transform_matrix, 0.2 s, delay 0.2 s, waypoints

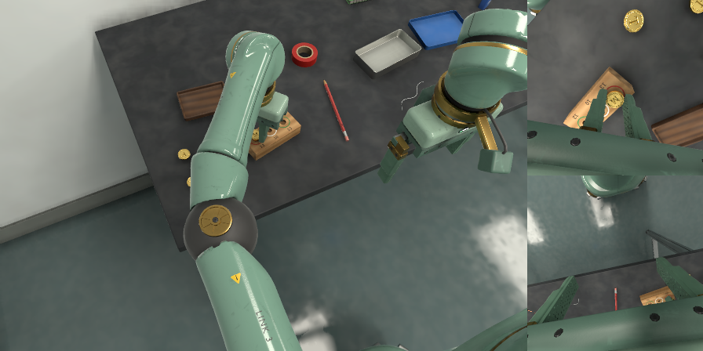R 406 -72 234, 0 0 -100, 0 100 0, 110. L 656 75 53, 0 -1 -100, 77 64 -1, 24. Camera 237 273 737, 42 -22 -88, -42 -91 3
right matrix: -1.000 0.000 -0.002 0.406 0.000 1.000 0.000 -0.072 0.002 0.000 -1.000 0.234; gripper: 0.110
left matrix: -0.641 0.767 -0.004 0.656 0.767 0.641 -0.008 0.075 -0.004 -0.008 -1.000 0.053; gripper: 0.024

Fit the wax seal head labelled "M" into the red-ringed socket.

right matrix: -1.000 0.000 -0.001 0.406 0.000 1.000 0.000 -0.072 0.001 0.000 -1.000 0.234
left matrix: -0.641 0.767 -0.001 0.657 0.767 0.641 -0.008 0.075 -0.005 -0.006 -1.000 0.044; gripper: 0.016
